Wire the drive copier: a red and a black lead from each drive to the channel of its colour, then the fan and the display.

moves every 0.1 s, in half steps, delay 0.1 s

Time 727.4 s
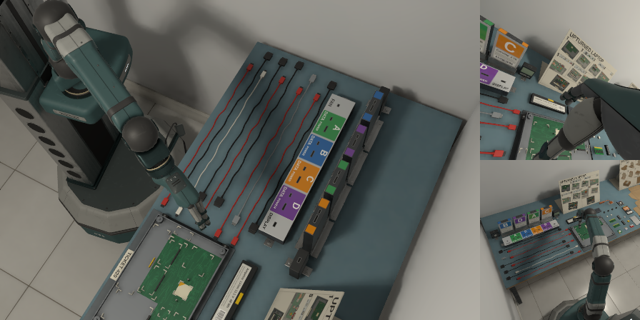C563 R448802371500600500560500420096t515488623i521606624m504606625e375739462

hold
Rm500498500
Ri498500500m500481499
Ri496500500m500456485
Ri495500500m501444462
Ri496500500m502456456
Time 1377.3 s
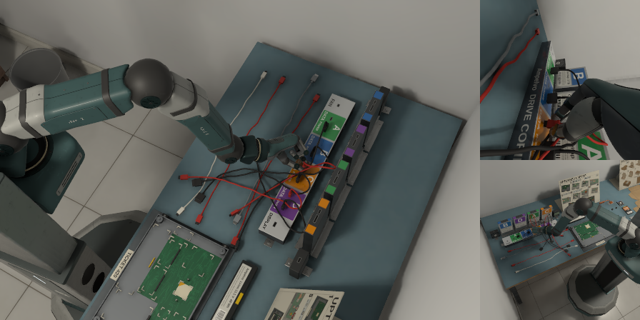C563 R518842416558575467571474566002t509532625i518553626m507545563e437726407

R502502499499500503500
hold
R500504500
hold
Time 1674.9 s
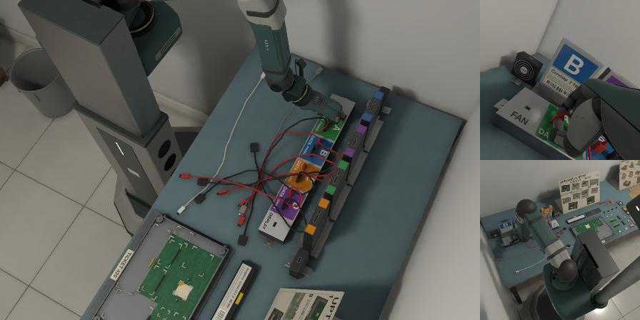C563 R541846454522597510585486449000t517535607i519553610m506545563e485714466

R500512500
hold
hold
R503512500498498501500
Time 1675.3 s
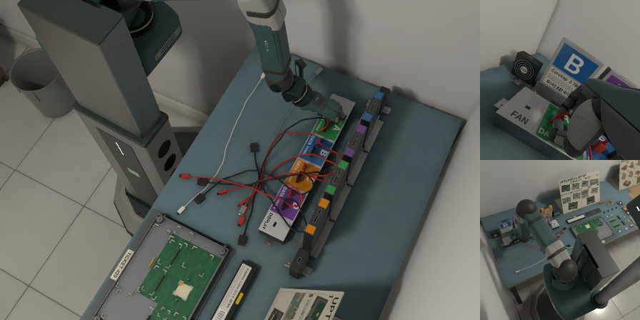C563 R541847454522597510585486449000t517535607i519553610m506545563e485714466

hold
R501514501499498501500
R501514501497496503500
hold
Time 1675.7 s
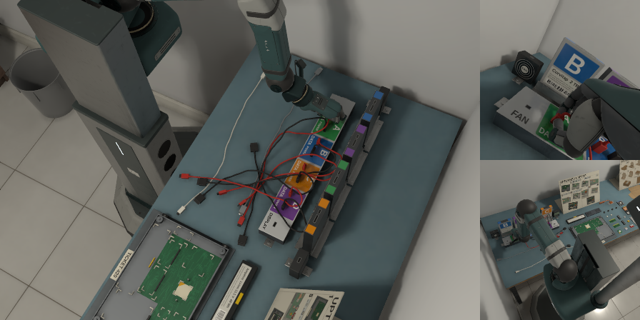C563 R541847454521597509586486451000t517535607i519553610m506545563e485714466

R503516500
R501518501499498501500
R501516501497496503500
R501514502
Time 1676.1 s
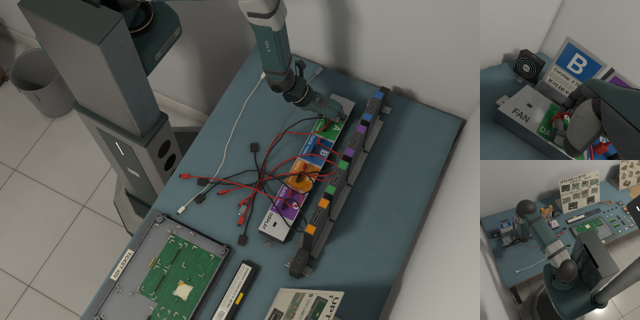C563 R541848454520598508587486453000t517535607i519553610m506545563e485715466

R501514502498498501500
R501516502
R501516502498498501500
hold
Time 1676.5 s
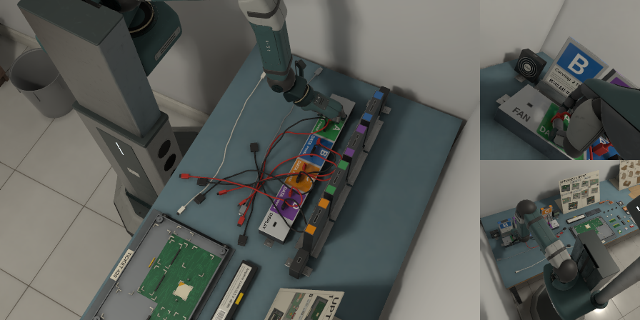C563 R541848454519598507587486454000t517535607i519553610m506545563e486715466

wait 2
R501514502
R501508502
R501504502
R501500502
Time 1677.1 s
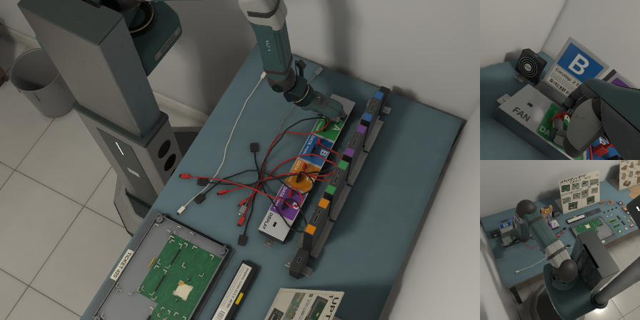C563 R541848454519598507588486454000t517535607i519553610m506545563e485715466

R501496502
hold
R501496502
hold
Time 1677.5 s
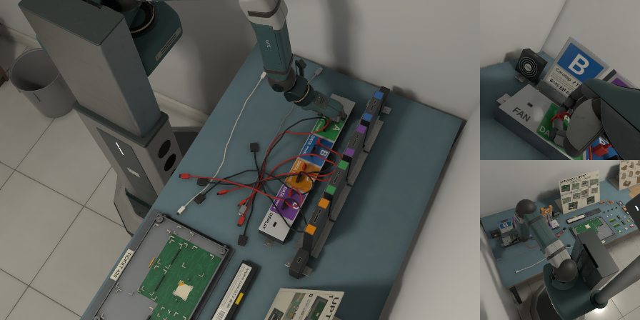C563 R541847454519598507588487454000t517535607i519553610m506545563e485714466

hold
R500498500t504526481i506476478m500499501
R500500500500500500500t502516491i503488488m500499504
Rt501502497i500503496m500499508
Rt500496500i499509498m500499509
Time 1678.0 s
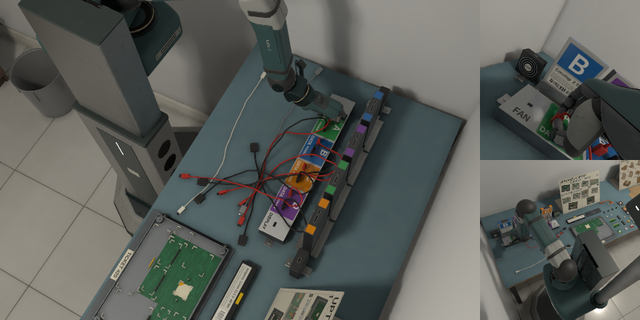C563 R541847454519598507588487454000t517536607i519554609m506544566e485714466

Rt500495500i498510498m500499509
Rt500495500i499509500m500500507
Ri499503500
Rt500500499i500500501m500501505
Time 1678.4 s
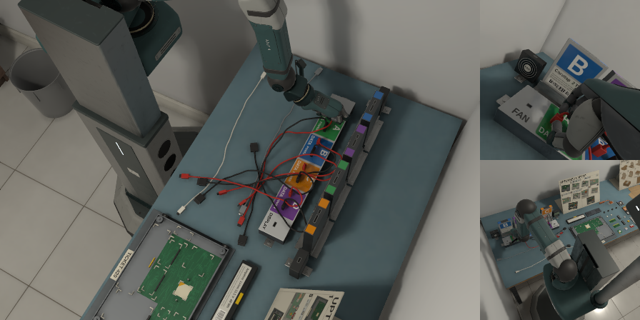C563 R541847454519598507588486454008t517531606i518564607m506543573e485714466

Rt500501500
Ri500499500
hold
Rm499501502
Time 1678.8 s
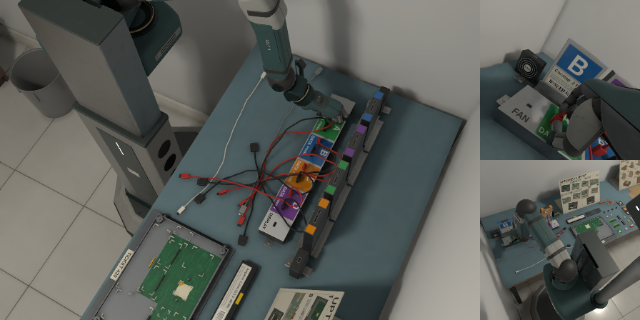C563 R541847454519598507588486454006t518531606i518563608m506543576e485714466

hold
R500496503m499501501
R500480503m500501501
R500460503501500502500m500501500
R500440506
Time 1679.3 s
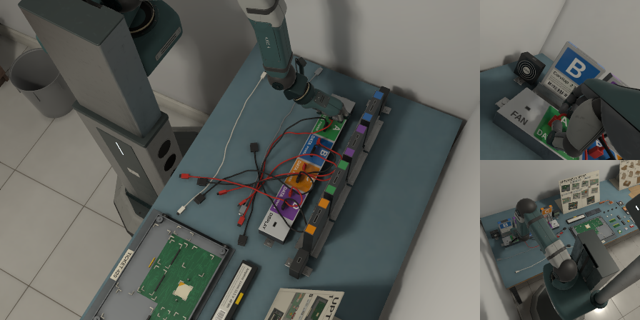C563 R541842454519598508588487454007t517532606i518563608m506544576e484710467

R493426504499498501500m500500498
R477420499493494501500
R461432486486490505500
R442460471477484507500
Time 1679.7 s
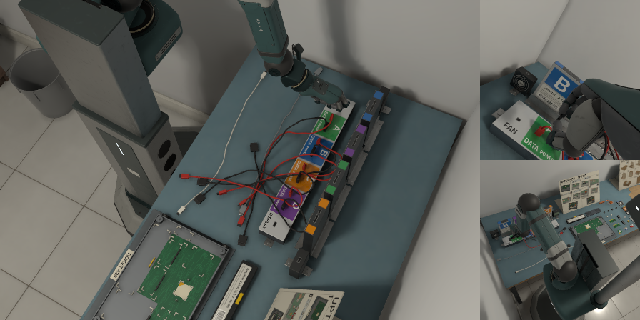C563 R537827453517598503590485458007t517532606i518563608m506544574e475695468

R430488460471482510500
R426504456470482511500
R428508457468482512500
R427508460468482512500
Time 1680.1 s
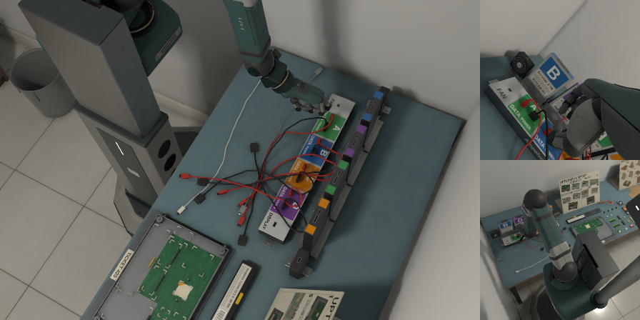C563 R521826444511598483595485474006t517532606i518563608m506544574e471692464

R426506461469482514500
R426504464469482514500
R427504466469482514500
R430502466471482515500
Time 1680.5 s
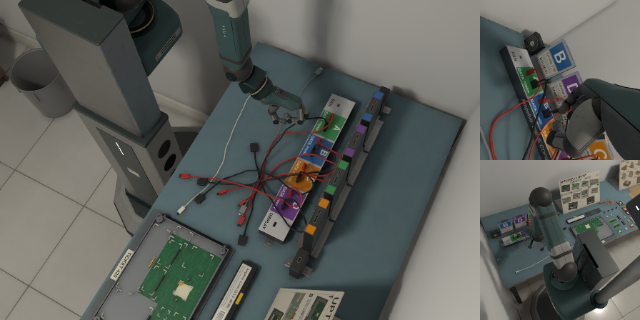C563 R506827436506592462599490490006t517532606i518563608m506544574e468691458

R436502466471482518500
R441504464471482518500
R447506464472484517500
R451506463472484517500
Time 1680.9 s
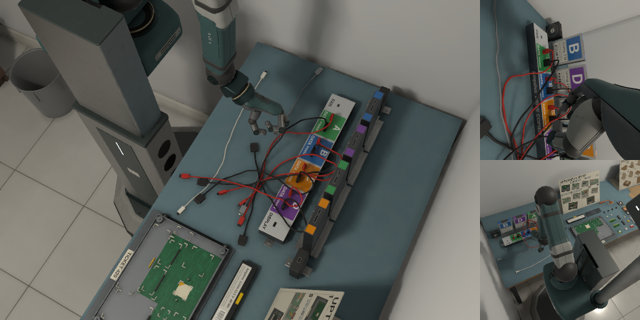C563 R493827428501583444600502504006t517532606i518563608m506544574e465692452

R457508460471482518500
R463510458472482519500
R466510458472482519500
R467512457473482521500
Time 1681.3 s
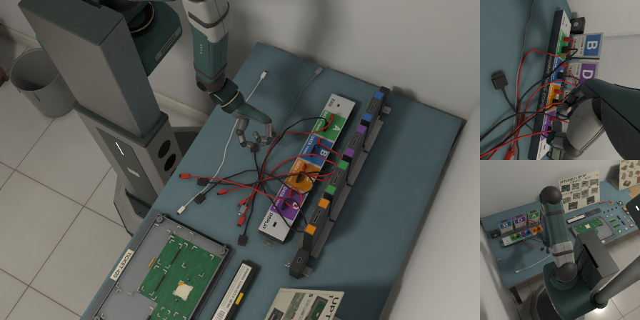C563 R485828419499569428597517516006t517532606i518563608m506544574e463696446

R467512457473484521500
R467512460473484521500
R467512460474484522500
R468510461474484522500
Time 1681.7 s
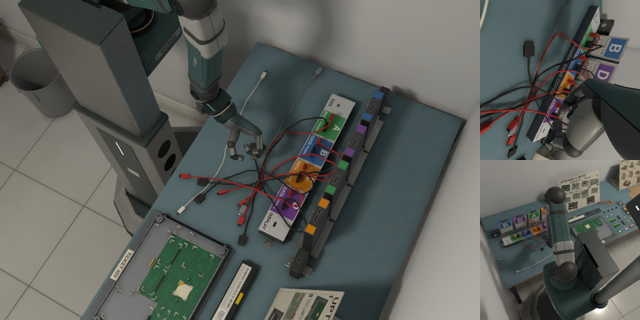C563 R479830410499554416590536523006t517532606i518563608m506544574e461701439

R467510462476484524500
R464510465476484524500
R471508473480486520500
R485504486
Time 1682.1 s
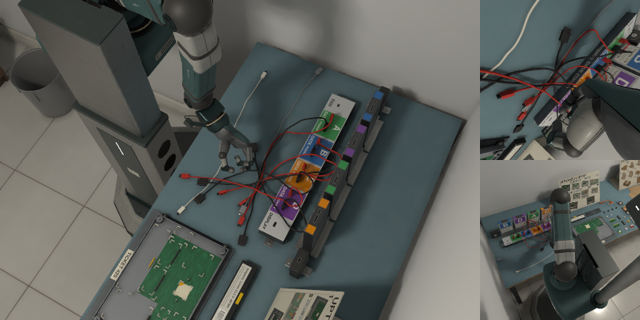C563 R472832403502539408580554525006t517532606i518563608m506544574e459705433

R496500495497498503500
R499500498
hold
B499500500
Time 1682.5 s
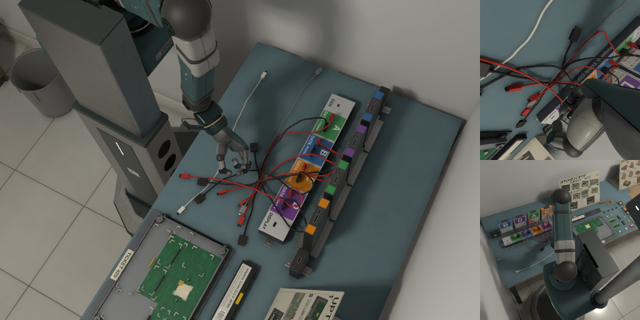C563 R472832402502538407579556525006t517532606i518563608m506544574e458705433

B495500501
B488500501
B480500502
B473500503
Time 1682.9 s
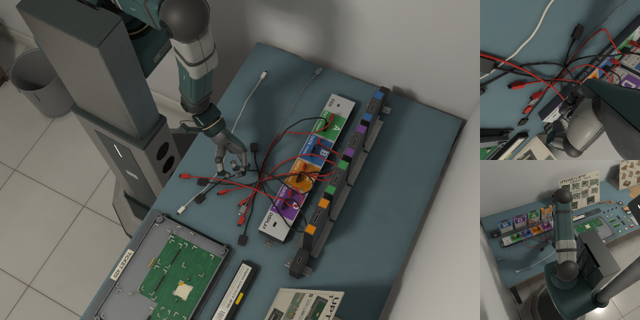C563 R469832399503538407579556525006t517532606i518563608m506544574e456705429

B467500504
B462500505
B456500505
B450500506
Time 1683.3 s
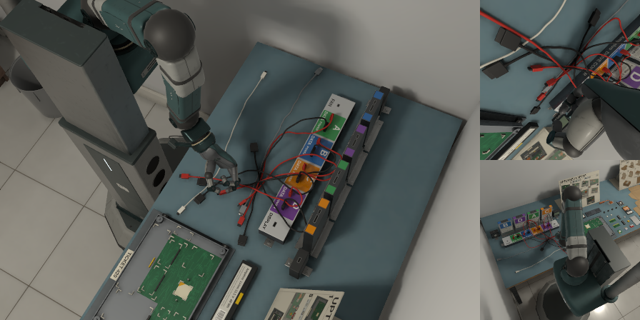C563 R462832386504538407579556526006t517532606i518563608m506544574e448705416

B445500507
B441499507
B437499507
B434500507
